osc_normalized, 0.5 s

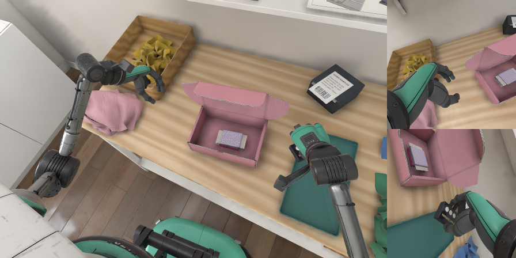R 510 -310 117, 22 -26 -94, 78 62 1, 44, tips 13 18 124, 23 77 126, 6 78 125, -10 43 56, -22 42 51. L 541 162 188, -16 -34 -93, -99 1 17, 40, tips 15 -20 124, 23 -74 125, 6 -74 125, -10 -40 66, -22 -39 60. Base. Camera 213 -214 776, 36 32 -88, 34 -92 -19

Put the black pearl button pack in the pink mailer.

[-0.152, 0.343, 0.029, 0.002, 0.007, -0.546, 0.39, 0.000, 0.000, 0.000, 0.000, 0.000, 0.000, 0.000, 0.000, 0.000, 0.000, 0.000, 0.000, 0.000, 0.000, 0.000, 0.000, 0.000, 0.000, 0.000, 0.000, 0.000, 0.18, 0.000, 0.000, 0.000, 0.000, 0.000, 0.000, 0.000, 0.000, 0.000, 0.000, 0.000, 0.000, 0.000, 0.000, 0.000, 0.000, 0.000, 0.000]
